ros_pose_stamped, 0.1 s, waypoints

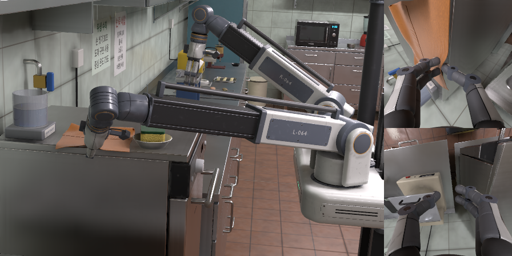R 529 -265 1253, 12 -1 -99, 8 100 0, 28, tips 0 -23 146, 12 22 147, -12 22 147. L 718 347 1170, 32 -67 -67, 0 71 -71, 0, tips 0 -5 143, 12 -22 145, -12 -21 146. Camera 293 1806 1632, 11 -96 -25, -99 -12 4
right_pose: {position: {x: 0.5294, y: -0.2651, z: 1.2534}, orientation: {x: 0.041, y: 0.997, z: 0.000, w: 0.061}}
right_gripper: {position: 0.0277}
right_thumb: {thumb_x: 0.0000, thumb_y: -0.0232, thumb_z: 0.1455}
right_index: {index_x: 0.0115, index_y: 0.0217, index_z: 0.1466}
right_middle: {middle_x: -0.0115, middle_y: 0.0216, middle_z: 0.1469}
left_pose: {position: {x: 0.7176, y: 0.3473, z: 1.1700}, orientation: {x: -0.062, y: 0.911, z: -0.378, w: 0.149}}
left_gripper: {position: 0.0000}
left_thumb: {thumb_x: 0.0000, thumb_y: -0.0050, thumb_z: 0.1426}
left_index: {index_x: 0.0115, index_y: -0.0218, index_z: 0.1451}
left_middle: {middle_x: -0.0115, middle_y: -0.0209, middle_z: 0.1460}

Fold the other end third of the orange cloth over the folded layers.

right_pose: {position: {x: 0.5297, y: -0.2650, z: 1.2532}, orientation: {x: 0.038, y: 0.997, z: -0.001, w: 0.060}}
right_gripper: {position: 0.0279}
right_thumb: {thumb_x: 0.0000, thumb_y: -0.0238, thumb_z: 0.1458}
right_index: {index_x: 0.0115, index_y: 0.0214, index_z: 0.1465}
right_middle: {middle_x: -0.0115, middle_y: 0.0218, middle_z: 0.1466}
left_pose: {position: {x: 0.7170, y: 0.3478, z: 1.1760}, orientation: {x: -0.061, y: 0.911, z: -0.381, w: 0.144}}
left_thumb: {thumb_x: 0.0000, thumb_y: -0.0230, thumb_z: 0.1296}
left_index: {index_x: 0.0115, index_y: -0.0064, index_z: 0.1399}
left_middle: {middle_x: -0.0115, middle_y: 0.0008, middle_z: 0.1384}
